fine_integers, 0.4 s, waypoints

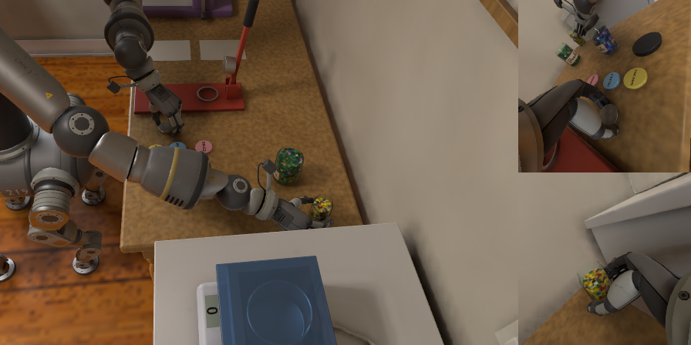R 852 -478 54, 81 37 -45, 42 -91 0, 54, tips 13 5 105, 18 72 105, 3 72 105, -10 73 102, -23 69 93. L 521 -163 13, 0 0 -100, -77 64 0, 39, tips 13 -13 105, 20 -65 106, 5 -65 106, -8 -34 56, -18 -33 50. Camera 588 -944 835, 15 59 -79, 99 -13 9
85234,-47793,5405,-24458,-5344,-14982,5446,1286,531,10478,1762,7227,10532,328,7247,10502,-1041,7278,10210,-2265,6943,9318,52124,-16272,1256,-13330,28441,-15,3933,1274,-1309,10461,1971,-6502,10573,547,-6502,10556,-801,-3409,5570,-1762,-3335,5005

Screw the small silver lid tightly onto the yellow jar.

85345,-47693,4907,-24474,-5325,-14994,4190,1288,984,10478,1760,6442,10532,330,6461,10505,-1040,6489,10210,-2299,7321,9135,52098,-16268,1229,-13332,28446,-3,1938,1278,-1575,10457,1972,-5776,10560,547,-5853,10545,-806,-3414,5533,-1761,-3234,5003
